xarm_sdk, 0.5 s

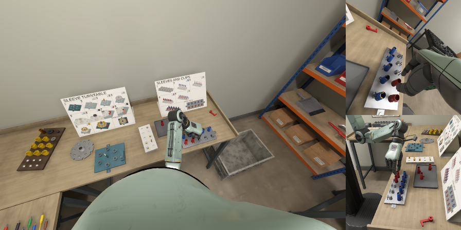R 484 -282 98, -2 1 -100, -27 -96 -1, 13, tips 20 33 149, 20 79 150, 8 51 85, -14 49 77. Base. Head -17 52. Camera 102 -22 884, 59 -18 -79, -29 -96 0
arm.set_servo_cartesian([484.4, -282.3, 97.8, -179.5, 1.2, -15.4])
arm.set_gripper_position(99)
arm.move_thumb(19.6, 32.5, 149.0)
arm.move_index(20.4, 79.4, 150.0)
arm.move_middle(8.4, 50.7, 84.7)
arm.move_ring(-13.5, 48.9, 77.1)
base.move(0.0, 0.0, 0.0)
head.move(-17.1, 52.0)

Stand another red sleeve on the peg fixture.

arm.set_servo_cartesian([531.8, -250.3, 118.4, -168.8, 3.5, 29.0])
arm.set_gripper_position(101)
arm.move_thumb(19.9, 32.8, 149.0)
arm.move_index(20.2, 79.4, 149.8)
arm.move_middle(8.4, 51.3, 88.3)
arm.move_ring(-13.6, 48.7, 79.0)
